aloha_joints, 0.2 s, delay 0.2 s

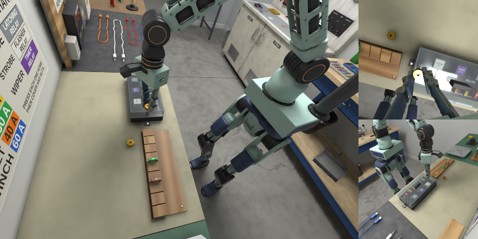R joints 14 40 3 89 -3 51 147, 565 -117 970, -1 0 -100, 38 -93 0, 22. Torso joints 420. Base. Camera 722 289 1445, -40 -50 -77, -90 38 21
[0.251, 0.704, 0.054, 1.558, -0.048, 0.890, 2.574, 0.16, 0.420, 0.000, 0.000, 0.000]

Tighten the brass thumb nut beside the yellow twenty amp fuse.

[0.251, 0.704, 0.055, 1.557, -0.049, 0.891, 2.570, 0.28, 0.420, 0.000, 0.000, 0.000]
